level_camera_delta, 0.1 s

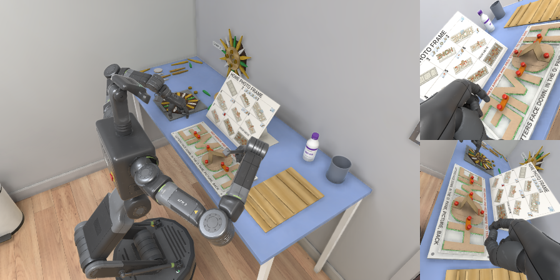R 139 863 823, 0 100 0, -9 0 100, 0, tips 33 78 94, 29 109 121, 5 40 64, -10 38 59, -22 38 55. L -164 890 1211, 0 100 0, -100 0 -3, 48, tips 15 -4 124, 15 -89 125, 6 -44 74, -10 -40 66, -21 -39 60. Base. Camera 1068, 0 66 75, 100 0 0

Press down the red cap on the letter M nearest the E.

done
